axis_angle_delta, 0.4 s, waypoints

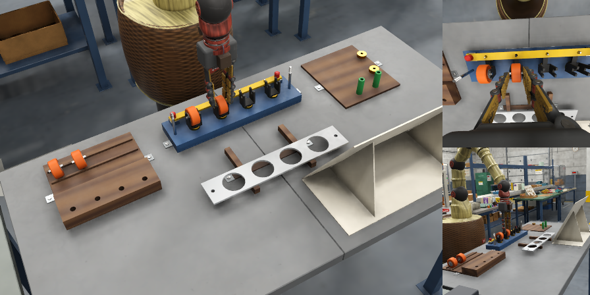R 454 -193 102, -1 -1 -100, 25 97 -1, 34. Camera 1237 -832 992, -53 43 -73, 67 74 -5

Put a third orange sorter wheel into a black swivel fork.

position: 0.0 0.0 0.6; rotation: 0.78 -0.49 -0.39 0.1
